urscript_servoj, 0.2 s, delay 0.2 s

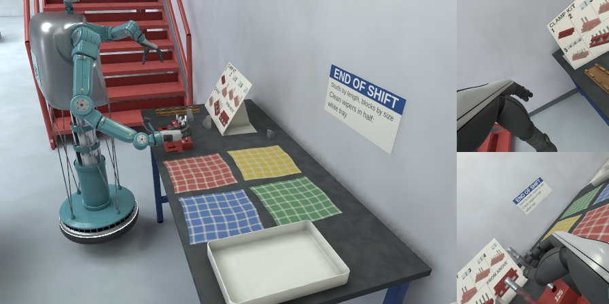R joints -24 30 26 73 -5 36 131, 354 -553 111, 88 48 0, 48 -88 1, 8, tips 15 36 123, 21 58 124, 4 59 124. L joints 70 31 -69 118 38 -97 73, 473 98 249, 0 0 -100, -100 0 0, 96, tips 15 12 123, 21 -106 124, 4 -106 125. Torso joints 395. Base. Camera -324 -1927 834, 49 72 -49, 84 -55 2
servoj([-0.4274, 0.5233, 0.4502, 1.2781, -0.0811, 0.6362, 2.2808]) # right
rq_move(234) # right
set_thumb([0.015, 0.036, 0.123]) # right
set_index([0.021, 0.058, 0.124]) # right
set_middle([0.004, 0.059, 0.124]) # right
servoj([1.2179, 0.5464, -1.2010, 2.0519, 0.6696, -1.6968, 1.2677]) # left
rq_move(0) # left
set_thumb([0.015, 0.012, 0.123]) # left
set_index([0.021, -0.106, 0.124]) # left
set_middle([0.004, -0.106, 0.125]) # left
set_torso([0.395])
set_base([0.000, 0.000, 0.0000])

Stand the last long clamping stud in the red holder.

servoj([-0.4228, 0.5193, 0.4472, 1.2656, -0.0823, 0.6451, 2.2756]) # right
rq_move(255) # right
set_thumb([0.016, 0.043, 0.121]) # right
set_index([0.021, 0.054, 0.123]) # right
set_middle([0.004, 0.057, 0.123]) # right
